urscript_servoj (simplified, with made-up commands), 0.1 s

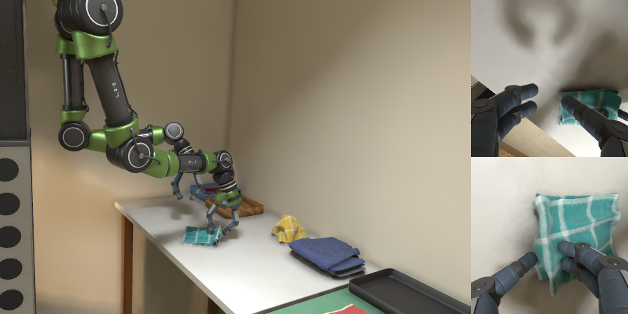R joints -21 12 73 -21 -69 -125, 519 -69 838, -21 11 -97, -85 47 24, 26, tips 0 -23 146, 12 19 147, -12 21 147. L joints -9 -6 105 26 -67 153, 451 94 912, -10 -14 -99, 81 -59 0, 28, tips 0 23 145, 12 -22 146, -12 -22 146. Torso joints 754. Base. Camera -37 -1337 1376, 42 89 -20, 91 -42 6
right: servoj([-0.3611, 0.2091, 1.2826, -0.3722, -1.2088, -2.1874])
right: rq_move(203)
right: set_thumb([0.000, -0.023, 0.146])
right: set_index([0.012, 0.019, 0.147])
right: set_middle([-0.012, 0.021, 0.147])
left: servoj([-0.1606, -0.1130, 1.8320, 0.4608, -1.1648, 2.6677])
left: rq_move(199)
left: set_thumb([0.000, 0.023, 0.145])
left: set_index([0.012, -0.022, 0.146])
left: set_middle([-0.012, -0.022, 0.146])
set_torso([0.754])
set_base([0.000, 0.000, 0.0000])

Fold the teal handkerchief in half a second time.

right: servoj([-0.3604, 0.2104, 1.2726, -0.3732, -1.2007, -2.1849])
right: rq_move(223)
right: set_thumb([0.000, -0.018, 0.146])
right: set_index([0.012, 0.013, 0.147])
right: set_middle([-0.012, 0.016, 0.147])
set_base([0.000, 0.000, 0.0001])
